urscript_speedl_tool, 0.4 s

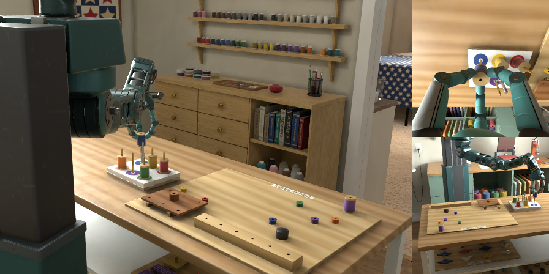R -211 434 1549, 1 100 0, 30 0 -95, 25, tips 0 -20 152, 19 11 152, -17 10 152. Base. Camera 1404, 1 27 96, 100 -2 0

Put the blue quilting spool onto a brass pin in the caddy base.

speedl(in_tool([-0.001, 0.000, 0.090, 0.00, 0.00, 0.00]), a=5)
rq_move(237)
set_thumb([0.000, 0.000, 0.000])
set_index([0.000, 0.000, 0.000])
set_middle([0.000, 0.000, 0.000])
set_base([0.000, 0.000, 0.000])
